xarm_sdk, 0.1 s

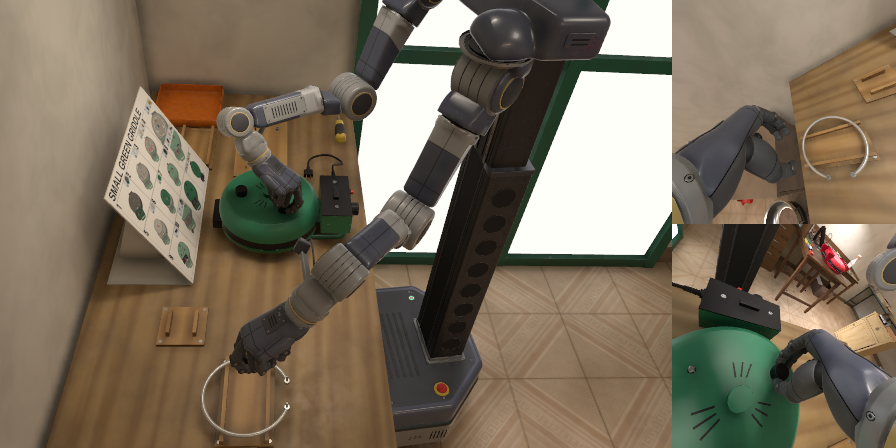R 413 28 125, 0 0 -100, -85 53 0, 20, tips 14 28 124, 23 63 126, 6 63 125, -10 43 56, -22 42 51. L 501 504 208, 0 0 -100, -99 -16 0, 42, tips 15 -18 124, 23 -75 126, 6 -75 125, -10 -40 66, -21 -39 60. Base. Camera 548 1085 1092, -18 -70 -69, -98 17 8
right.set_servo_cartesian([413.2, 27.9, 125.2, 179.8, -0.2, -121.8])
right.set_gripper_position(174)
right.move_thumb(14.4, 28.3, 123.9)
right.move_index(23.3, 63.0, 125.7)
right.move_middle(5.9, 62.8, 125.2)
right.move_ring(-10.4, 43.0, 55.6)
right.move_little(-22.0, 41.6, 50.9)
left.set_servo_cartesian([500.6, 504.4, 207.6, 179.9, -0.2, -80.9])
left.set_gripper_position(369)
left.move_thumb(14.5, -18.4, 124.5)
left.move_index(23.3, -75.4, 125.7)
left.move_middle(5.8, -74.7, 125.1)
left.move_ring(-9.7, -40.0, 66.2)
left.move_little(-21.5, -39.4, 59.6)
base.move(0.0, 0.0, 0.0)

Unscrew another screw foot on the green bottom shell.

right.set_servo_cartesian([413.2, 26.7, 125.5, 179.9, -0.1, -121.9])
right.set_gripper_position(40)
right.move_thumb(15.7, 43.2, 119.8)
right.move_index(22.4, 53.6, 122.7)
right.move_middle(5.8, 54.1, 121.4)
right.move_ring(-10.2, 42.7, 55.7)
right.move_little(-21.4, 41.3, 51.3)
left.set_servo_cartesian([500.7, 503.8, 207.8, 179.9, -0.1, -80.9])
left.set_gripper_position(372)
left.move_thumb(14.7, -18.2, 124.5)
left.move_index(23.3, -75.6, 125.7)
left.move_middle(5.8, -74.9, 125.1)
left.move_ring(-9.7, -40.2, 66.5)
left.move_little(-21.0, -39.1, 58.9)
base.move(0.1, -0.1, 0.0)
